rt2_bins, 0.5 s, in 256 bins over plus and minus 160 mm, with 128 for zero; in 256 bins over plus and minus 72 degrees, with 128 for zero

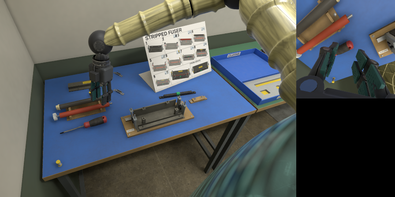R 730 -110 130, -10 21 -97, -92 -39 1, 42. Base. Camera 174 101 671, 55 -47 -69, -63 -78 3

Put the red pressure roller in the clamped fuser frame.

0 185 164 96 110 121 70 158 128 128 128
